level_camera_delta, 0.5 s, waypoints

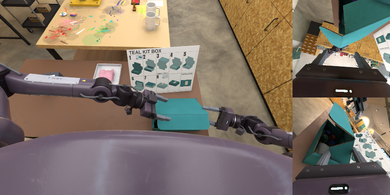R 303 606 204, -91 25 33, 0 -81 59, 70. L 89 502 194, 88 48 -8, -1 18 98, 88. Base. Camera 740, 0 89 45, 100 0 0

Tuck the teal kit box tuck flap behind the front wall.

R500500500501500500493 L553507496512504531500 B500500500
